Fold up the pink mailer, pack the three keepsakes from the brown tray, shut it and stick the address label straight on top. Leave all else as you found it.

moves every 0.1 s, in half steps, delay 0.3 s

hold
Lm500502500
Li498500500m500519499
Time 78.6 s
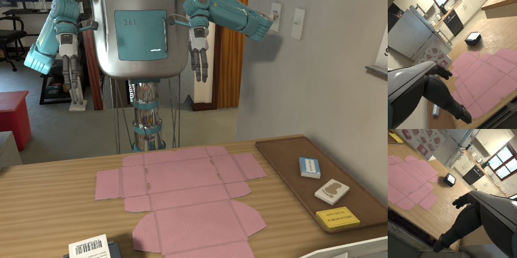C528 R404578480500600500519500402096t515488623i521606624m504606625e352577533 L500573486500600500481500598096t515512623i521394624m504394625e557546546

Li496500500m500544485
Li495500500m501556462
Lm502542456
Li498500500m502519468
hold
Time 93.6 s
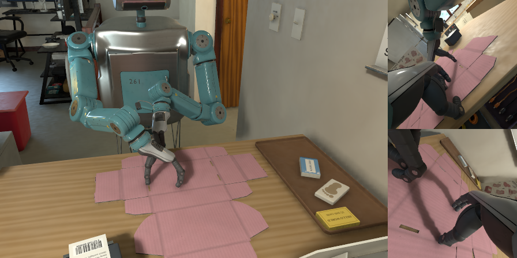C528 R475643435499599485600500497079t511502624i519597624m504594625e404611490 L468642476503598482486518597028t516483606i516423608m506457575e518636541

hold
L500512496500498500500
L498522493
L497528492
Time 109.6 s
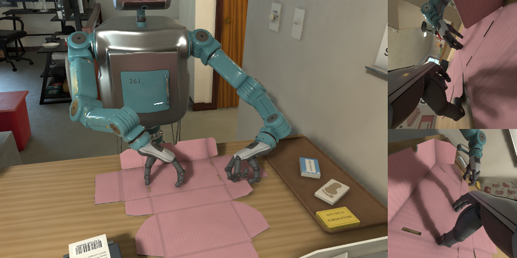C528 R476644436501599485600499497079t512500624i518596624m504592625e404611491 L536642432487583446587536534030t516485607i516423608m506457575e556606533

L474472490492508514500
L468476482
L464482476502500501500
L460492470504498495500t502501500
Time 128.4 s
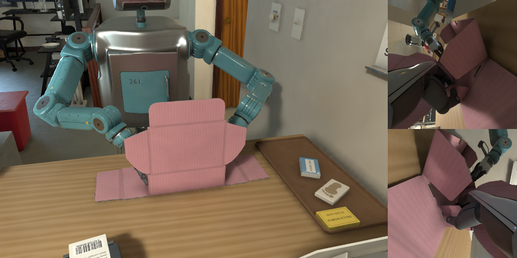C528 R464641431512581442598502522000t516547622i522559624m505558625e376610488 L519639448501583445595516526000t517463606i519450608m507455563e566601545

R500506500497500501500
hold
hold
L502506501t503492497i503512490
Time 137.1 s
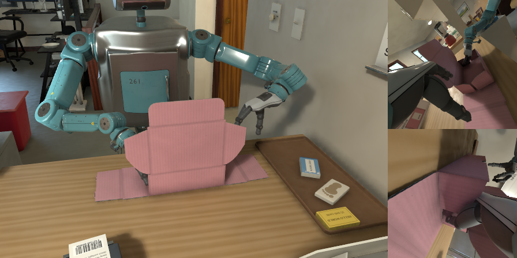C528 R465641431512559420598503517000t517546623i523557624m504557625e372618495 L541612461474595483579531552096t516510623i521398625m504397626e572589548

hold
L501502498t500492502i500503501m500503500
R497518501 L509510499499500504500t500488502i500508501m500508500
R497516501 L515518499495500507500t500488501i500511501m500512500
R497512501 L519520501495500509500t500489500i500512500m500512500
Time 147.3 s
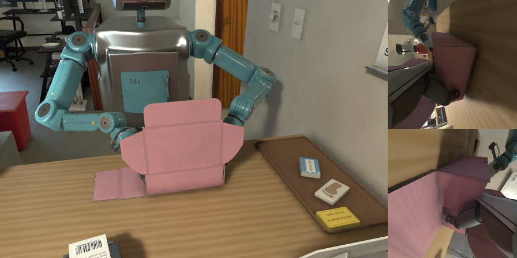C528 R464641431511558419598505517000t518546623i523558624m505556624e372618495 L519639445513571431598502520004t516461622i520442622m505441623e567600545

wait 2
L494508500
L494516500
L494520500
L494522500
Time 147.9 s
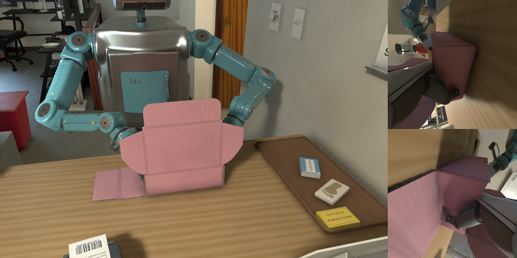C528 R464641431511558419598505517000t518546623i523558624m505556624e372618495 L519639445514571431598501520004t516460622i521442623m504441623e567600545

R501512503497498501500 L494528500
L494536500i499514494
hold
hold
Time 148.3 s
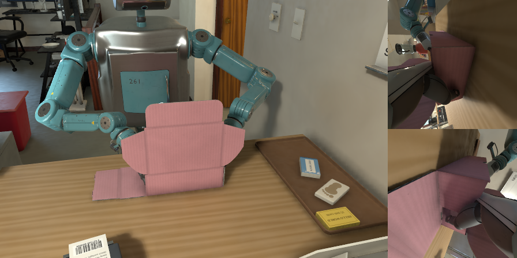C528 R464641431511558419598505517000t518546623i523558624m505556624e372618495 L519640445513570430598502520003t516460622i521442623m504441623e567600545

hold
L494538498
L494540498
L494542498
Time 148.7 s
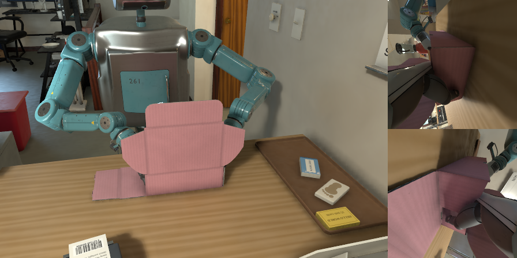C528 R464641431511558419598505517000t518546623i523558624m505556624e372618495 L519640445513571431598502521003t515460622i519442622m504442623e567601545

L494544498
hold
hold
L494546498
Rm499493497
L494548498
L494550498
R504512501
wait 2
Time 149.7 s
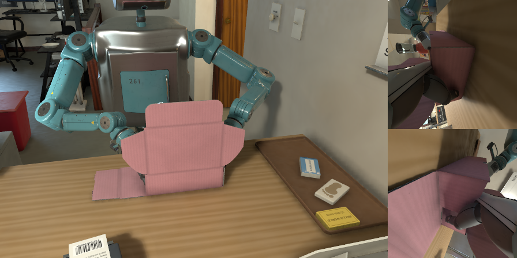C528 R464641431511558419598505517000t518546623i523558624m504556625e372618495 L519641445513571431598503521003t514461622i519443622m504442623e566601545

L496534499
L496516499
L494498498
L494486498
L494484498
hold
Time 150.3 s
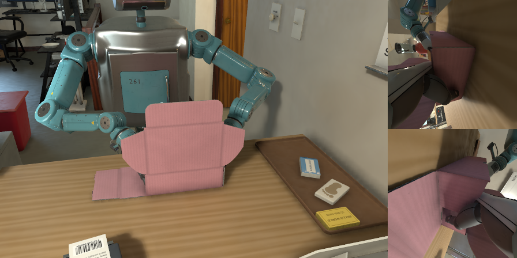C528 R464641431511558419598505517000t518546623i523558624m503556625e372618495 L519640445513572432598501521003t514461622i519443622m504442623e567601545

hold
Rt499529483i497480491m501494497
hold
hold
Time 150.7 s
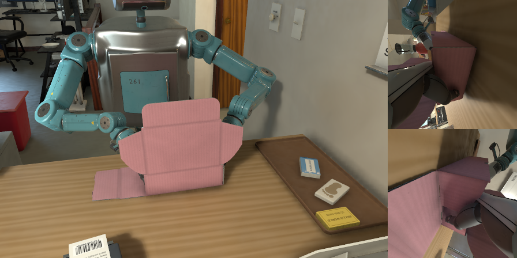C528 R464641431511558419598505517000t518546623i523559624m503555625e371618495 L519638445514571431598501520003t515460622i520442623m504441623e567600545

Rt497531482i492485493m500496498
hold
hold
Rt499530482i496481491
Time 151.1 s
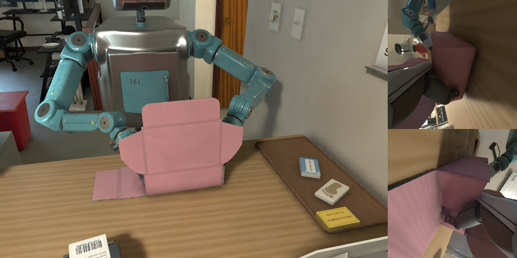C528 R464640431511557419598505517000t520543623i529556624m504554624e371618495 L519638445514571431598501520003t515460622i520442623m504441623e567600545

Rt500529483i497479490m501494497
hold
L496508499
L496516499
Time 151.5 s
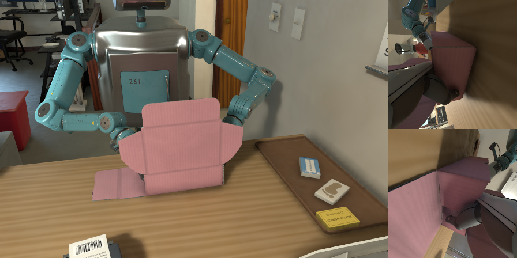C528 R464641431511558419598505517000t518546622i524559624m503555624e372618495 L519638445514571431598501520003t515460622i520442623m504441623e567600545

L496522499
L496522499
L496528500
L496534500
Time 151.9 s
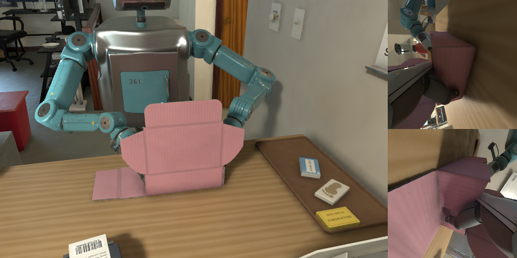C528 R464641431511557419598505517000t519546623i526558624m504555624e372618495 L519640445514571431598501520003t515460622i520442623m504442623e567600545

L496536499
hold
hold
L496538499
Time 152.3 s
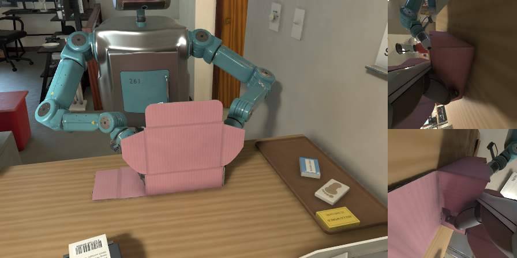C528 R464641431511557419598505517000t518546623i526558624m504555624e372618495 L519640445513571430598502521003t515461622i520443622m504442623e567601545

L496540499
L496542499
L496544499
hold
hold
L496546499
L496548499
L496550499e496510499
L496552499
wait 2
L496534499
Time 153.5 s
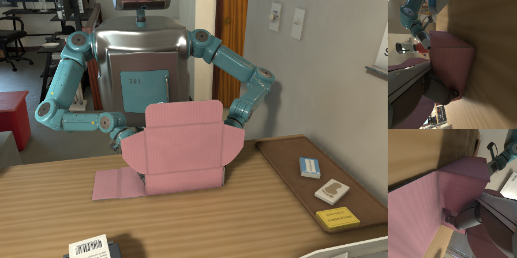C528 R464641431511557419598505517000t518546623i526558624m504555624e372618495 L519641445513571431598503521003t514461622i519443622m504442623e567601545

L496514499
L496496499
L494482498
Ri494479490 L494480498
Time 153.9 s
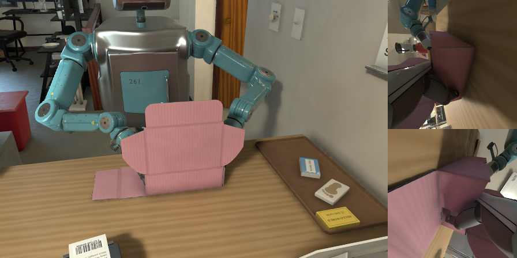C528 R464641431511558419598505517000t518546623i526558624m504555624e372618495 L519641445513572431598502521003t514461622i519443622m504442623e567600545

hold
hold
Ri504477489
hold
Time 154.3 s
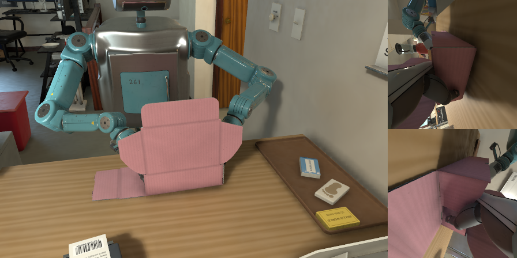C528 R464641431511558419598505517000t517546622i519559624m504556624e371619495 L519638445514571431598501520003t515461622i520443623m504441623e567599545

hold
hold
L497510501
L497520501
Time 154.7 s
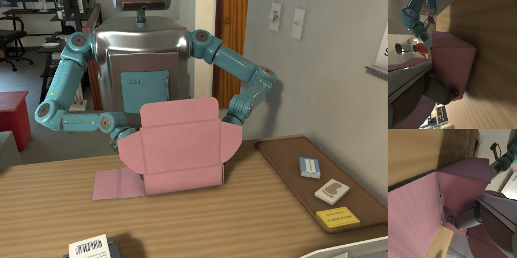C528 R464641431511558420598505517000t516547622i518559624m504556625e372618495 L518638445514571431598501520003t515461622i520442623m504441623e567599545

L497524501
L498524499
Rt501528484 L498526499
L497534501
L497534501
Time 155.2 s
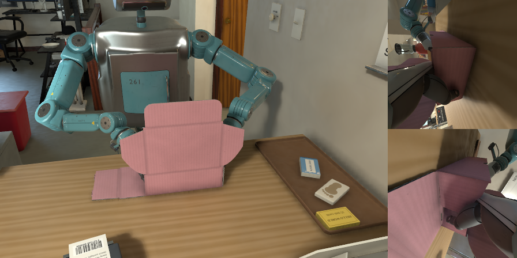C528 R464641431511559420598506517000t516547622i518559624m504556625e372618495 L519640445513571431598501520003t515460622i520442623m504442623e567600545

hold
hold
R502508501502500501500t500515493i501487495m500497498 L498530499
R504504500506498502500t501500500i500499500m500499500 L498526499
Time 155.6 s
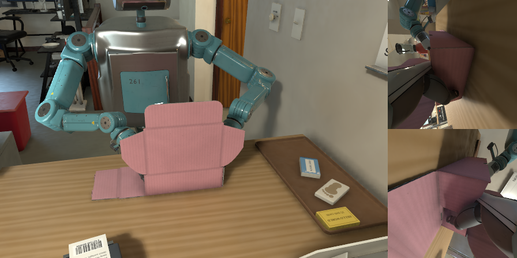C528 R464641431511558419598506517000t516547622i518559624m504556625e372618495 L519641445513571431598502521003t514460622i519442623m504441623e567600545

R504502500506498500500t500499500i500501500m500501500 L498524499
R503500499508500501500t500499500i500502500m500502500 L498520499
R501494496520500503500t500499500i500502500m500503500
R502480494530500505500t500498500i500502500m500503500
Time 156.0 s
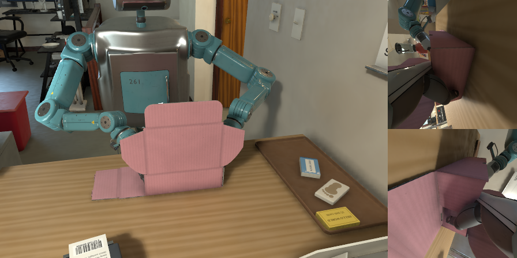C528 R464641432510561421598506518000t516545623i518560624m504557625e372617494 L519641445513571431598502521003t513460622i519442623m504441623e567600545

R502454501536500507500t500486500i501510500m500508500
R499430508538500508500t499477500i502514500m500512500
R492414514538500506500t499481501i502512501
R486412514538502502500t499489501i502505501
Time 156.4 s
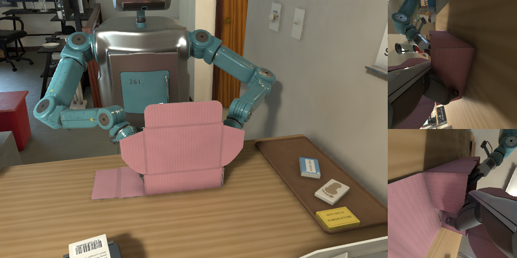C528 R464639432508573432598506518004t516542623i518562624m504560625e374613490 L518641445513571431598502521003t514460622i519442623m504441623e567600545

R471432508537508493500t500497501i502499501
R454456504536514484500i501497500
R439476498534518479500i501497500e449498511
R435484497535520477500i500498500
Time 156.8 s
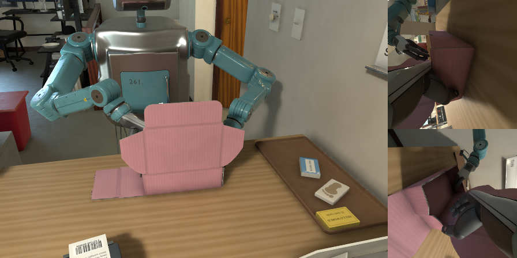C528 R462621436506589454598503518036t515522624i520575625m504571625e377601483 L518641445513571431598502521003t514460622i519442623m504441623e567600545

R434484494533520476500m500501500 L500520500499502502500
R434490494533518474500 L500520500497502507500
R432500493530516473500 L502520501498500510500
R433516492524514471500 L504520501498500510500
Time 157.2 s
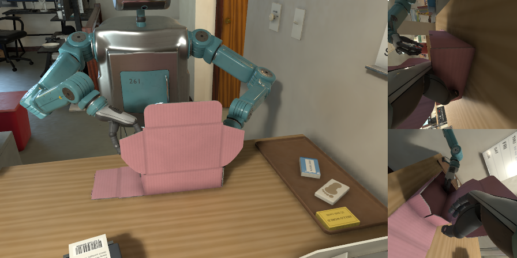C528 R450615437516596477599484504035t515522624i521572625m504571625e368600484 L518641445513571431598502520003t514460622i519442623m504441623e567600545

R430538486513510464500 L504520501496502509500
R428558481504504461500 L504520501497502507500
R427574479499502457500 L502520501498502506500
R431578478497500458500
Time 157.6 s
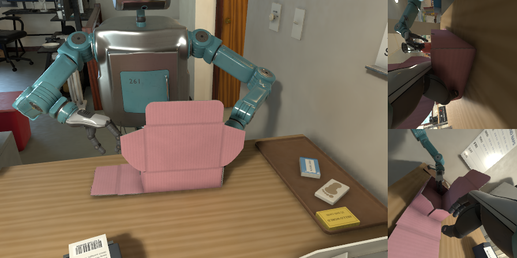C528 R436616437535593492593464488035t515522624i521572626m504572625e357605491 L518641445508571430597510521003t513460622i520442623m504441624e567601546

R458554486495500474500
hold
R501502498500500500500
hold
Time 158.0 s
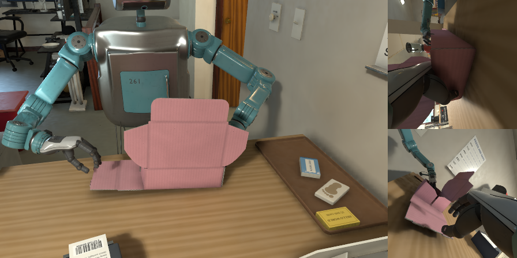C528 R422630433561578491577438487035t515522624i521572626m504572625e352616502 L519641445505570429597513520003t513460622i520442623m504441624e567601547

hold
hold
hold
R503502497
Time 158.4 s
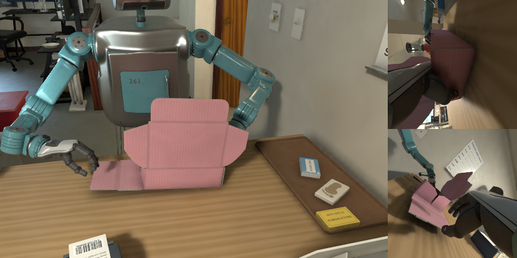C528 R421631432563577490576437488035t515522624i521572626m504572625e353618504 L519641445505570429597513520003t513460622i520442623m504441624e567601547

R504504495
hold
R501502498
hold
hold
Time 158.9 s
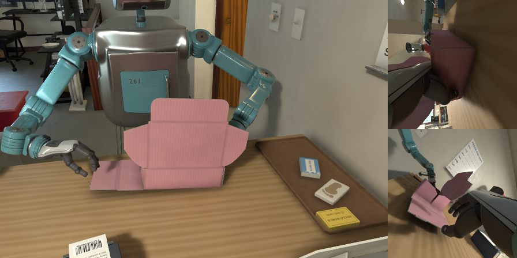C528 R422631432562578490577437488035t515522624i521572626m504572625e353618503 L519641445505570429597513520003t513460622i520442623m504441624e567601547

R503526510500502500500
R508546518499504497500
R524542520499504497500
R542522514501504498500
R551500511
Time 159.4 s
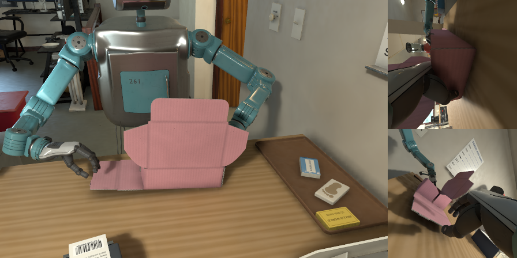C528 R422634434562578490577437487035t515522624i521572626m504572625e353619504 L519641445505570429597513520003t513460622i520442623m504441624e567601547

R551482507501500503500
R547464505503500510500 L499520502500502494500
R545450504503500516500 L497520501502500490500
R547446505502500522500 L496520500501500485500
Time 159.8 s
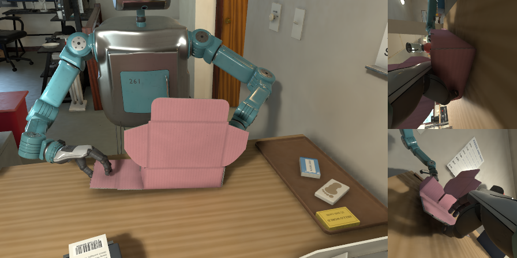C528 R430637437563577488576436486035t515522624i521572626m504572625e355623508 L519641445505570429597513520003t513460622i520442623m504441624e567601547

R554450503505500526500 L496520500501500485500
R559458503506500528500 L496520500503502486500
R562464506506500530500 L497520501502500488500
R566472508507500533500 L500520500501500492500
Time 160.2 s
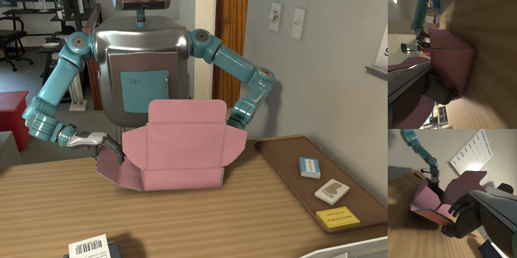C528 R440627438552585490583447485036t515521624i521572626m504572625e356619502 L518641445510571430598506520003t513460622i520442623m504441624e567601546

R568478507508500535500t500503500 L500520500
R571488505507500537500t501503500
R558494505505500532500t501504500
R496486500502500507500e498480489
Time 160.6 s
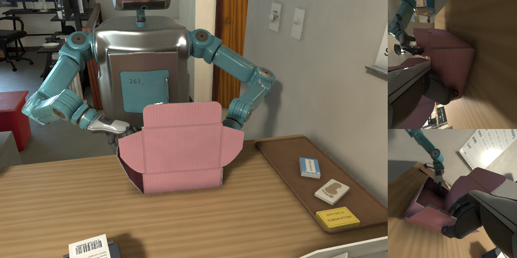C528 R453620440531595495593468483037t515520625i521572626m504572625e364609491 L518641445514571431598500520003t513460622i519442623m504441623e567600545

R430474493496500481500
R393476489492500469500t501502499
R390484490493500467500
R390498490492500469500t500500499
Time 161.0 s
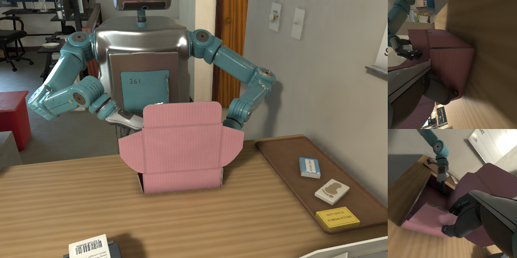C528 R457617441518598497597482482034t515523625i521572626m504572625e374601483 L518641445514571430598501520003t513460622i519442623m504441624e567600545

R389512488492500471500t500498500
R397532491491498473500
R411552492490498475500
R438570496491500477500
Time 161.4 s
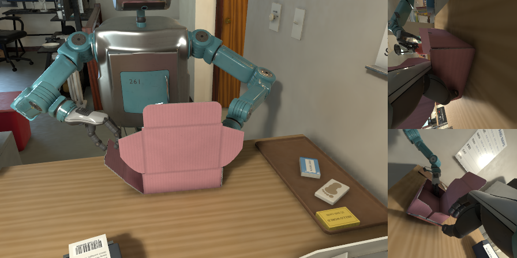C528 R434614439540591491590459484033t516524624i521572626m504572625e354607493 L518641445514571430598500520003t514460622i519442623m504441623e567600545

R468580499494500483500
R506576502494498487500
R531562503494498487500
R549540506495500490500
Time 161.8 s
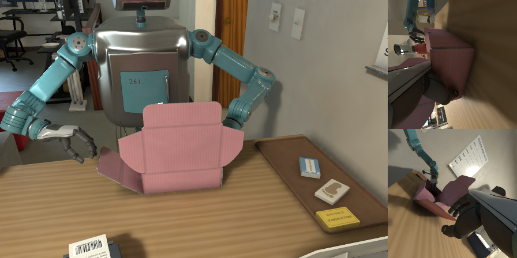C528 R418625438556582485581442488035t515522624i521572626m504572625e344615507 L518641445514571430598500520003t514460622i519442623m504441623e567600545

R557520509495500492500
R557496509494500493500
R555476508493500495500
R554464505493500495500e512500490
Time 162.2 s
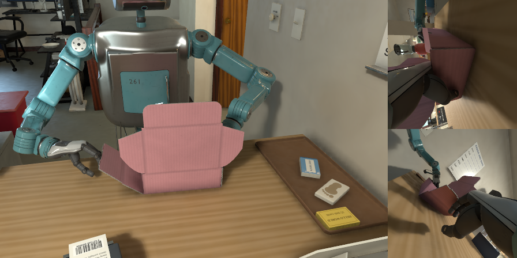C528 R425636439563575482575435491035t515522624i521572626m504572625e350623511 L518641445514571431598500520003t514460622i519442623m504441623e567600545

R552462505493498495500m501499501e514496486
R554470505493492497500
R558480505492486499500
R559488503491482501500
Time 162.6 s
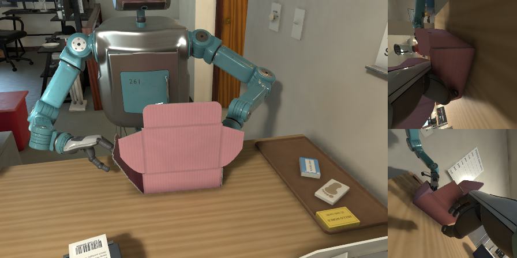C528 R437631441566572479573431495035t515522624i521572626m504572625e354625511 L518641445514571430598500520003t514460622i519442623m504441623e567600545

R559492503491480501500m500501500
R555498502489478507500
R551504500487478512500
R545514500485478518500i501505501
